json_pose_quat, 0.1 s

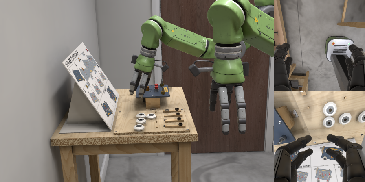R 607 -138 929, 28 -7 -96, 22 97 -1, 33, tips 18 -24 147, 18 25 147, -18 24 146, -18 -24 147. L 386 364 1009, 0 0 -100, 0 -100 0, 126, tips 18 74 147, 18 -74 147, -18 -74 147, -18 74 147. Base. Camera 584 1164 1336, 2 -95 -30, -100 -1 -5
{"right": {"position": [0.607, -0.138, 0.929], "rotation": [0.145, 0.112, 0.983, -0.019], "gripper": 0.033, "thumb": [0.018, -0.024, 0.147], "index": [0.018, 0.025, 0.147], "middle": [-0.018, 0.024, 0.146], "ring": [-0.018, -0.024, 0.147]}, "left": {"position": [0.386, 0.364, 1.009], "rotation": [0.001, -1.000, 0.000, 0.001], "gripper": 0.126, "thumb": [0.018, 0.074, 0.147], "index": [0.018, -0.074, 0.147], "middle": [-0.018, -0.074, 0.147], "ring": [-0.018, 0.074, 0.147]}, "base": [0.000, 0.000, 0.000]}

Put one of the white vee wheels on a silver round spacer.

{"right": {"position": [0.608, -0.086, 0.911], "rotation": [0.097, 0.078, 0.992, -0.007], "middle": [-0.018, 0.024, 0.147], "ring": [-0.018, -0.025, 0.147]}, "left": {"rotation": [0.000, -1.000, 0.000, 0.000]}}
